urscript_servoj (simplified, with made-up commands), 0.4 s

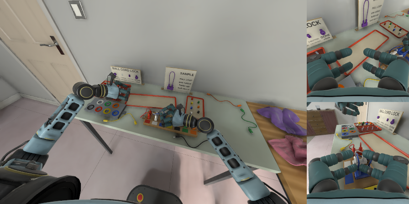R joints 21 24 -37 106 81 -44 43, 473 60 76, 26 93 -25, 96 -27 0, 16, tips 19 -16 109, 19 16 109, -19 10 110, -19 -8 110. L joints 6 50 4 117 73 -55 73, 547 258 143, 72 -52 -47, -59 -81 0, 21, tips 19 18 109, 19 -19 109, -19 -19 109, -19 19 109. Torso joints 589. Base. Camera 131 19 513, 69 16 -71, 22 -97 0
right: servoj([0.3609, 0.4246, -0.6435, 1.8524, 1.4080, -0.7736, 0.7503])
right: rq_move(219)
right: set_thumb([0.019, -0.016, 0.109])
right: set_index([0.019, 0.016, 0.109])
right: set_middle([-0.019, 0.010, 0.110])
right: set_ring([-0.019, -0.008, 0.110])
left: servoj([0.1061, 0.8785, 0.0666, 2.0495, 1.2801, -0.9678, 1.2736])
left: rq_move(208)
left: set_thumb([0.019, 0.018, 0.109])
left: set_index([0.019, -0.019, 0.109])
left: set_middle([-0.019, -0.019, 0.109])
left: set_ring([-0.019, 0.019, 0.109])
set_torso([0.589])
set_base([0.000, 0.000, 0.0000])

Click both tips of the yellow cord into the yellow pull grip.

right: servoj([0.3268, 0.4800, -0.6484, 2.0227, 1.2797, -0.7923, 0.9506])
right: rq_move(224)
right: set_thumb([0.019, -0.015, 0.109])
right: set_index([0.019, 0.015, 0.109])
right: set_middle([-0.019, 0.016, 0.109])
right: set_ring([-0.019, -0.015, 0.109])
left: rq_move(209)
left: set_thumb([0.019, 0.017, 0.109])
left: set_index([0.019, -0.019, 0.110])
left: set_ring([-0.019, 0.018, 0.109])
